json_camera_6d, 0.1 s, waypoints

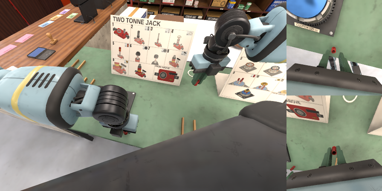R 231 -62 451, 0 56 83, 99 -11 7, 15. L -75 135 417, -1 55 84, 98 16 -10, 30. Base. Camera 479, 0 -55 -83
{"right": {"position": [0.231, -0.062, 0.451], "rotation": [-0.132, -0.823, 0.553, 0.991, -0.111, 0.071], "gripper": 0.015}, "left": {"position": [-0.075, 0.135, 0.417], "rotation": [0.191, -0.821, 0.538, 0.981, 0.165, -0.098], "gripper": 0.030}, "base": [0.000, 0.000, 0.000]}

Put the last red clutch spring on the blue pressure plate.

{"right": {"position": [0.231, -0.062, 0.450], "rotation": [-0.131, -0.823, 0.553, 0.991, -0.111, 0.071], "gripper": 0.008}, "left": {"position": [-0.077, 0.150, 0.440], "rotation": [0.199, -0.816, 0.543, 0.980, 0.167, -0.108], "gripper": 0.030}, "base": [0.000, 0.000, 0.000]}
